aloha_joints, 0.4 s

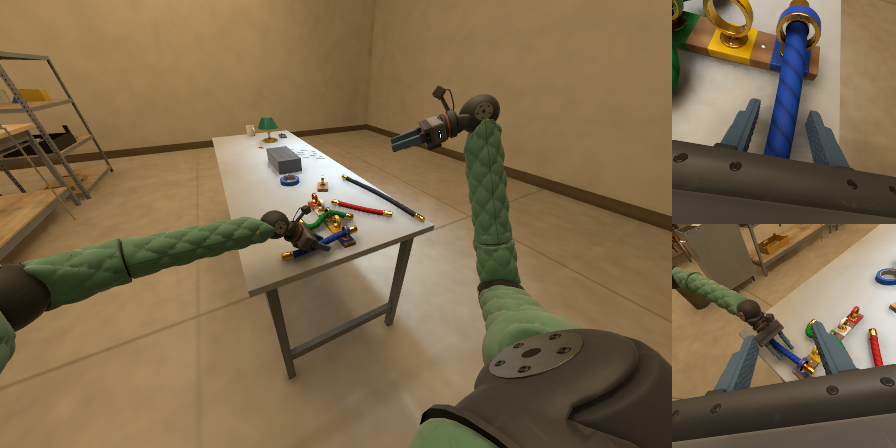R joints 26 49 29 116 100 -94 162, 619 -529 377, 59 70 -39, 76 -65 0, 60. L joints 83 11 -97 92 -83 32 -20, 715 -334 27, -2 -77 -64, -100 4 -2, 52. Torso joints 546. Camera 139 -51 544, 72 -42 -56, -50 -86 0
[1.449, 0.197, -1.700, 1.603, -1.452, 0.567, -0.348, 0.47, 0.460, 0.850, 0.510, 2.029, 1.741, -1.636, 2.832, 0.54, 0.546]

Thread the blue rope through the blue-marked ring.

[1.448, 0.193, -1.700, 1.600, -1.454, 0.566, -0.346, 0.47, 0.460, 0.850, 0.510, 2.029, 1.741, -1.636, 2.831, 0.54, 0.546]
